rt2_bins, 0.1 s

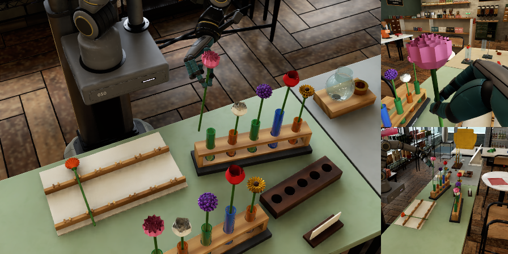R 511 153 329, 76 -2 -65, 10 -98 15, 0, tips 13 31 104, 14 45 106, 5 37 57. Base. Camera 1240 -207 1102, -60 26 -75, 40 92 0

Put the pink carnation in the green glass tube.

0 127 132 127 133 127 123 254 128 128 128 128 128 128 128 128 128 128 128 128
